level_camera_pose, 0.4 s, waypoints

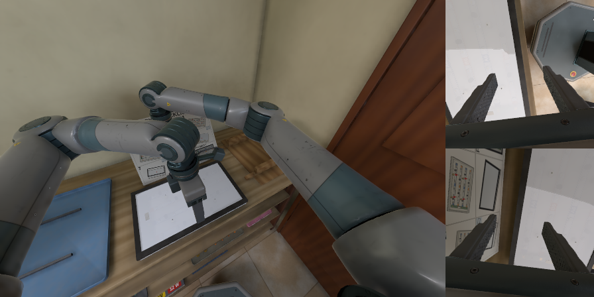R -209 437 457, 0 100 1, 48 0 -88, 80. L -86 438 231, 1 100 0, 48 0 -88, 80. Base. Camera 610, 0 66 75, 100 0 0
R448609364500600501548500412080 L478609308501600500548500412080 B500500500

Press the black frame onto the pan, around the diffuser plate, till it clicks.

R448609364501600500548500412080
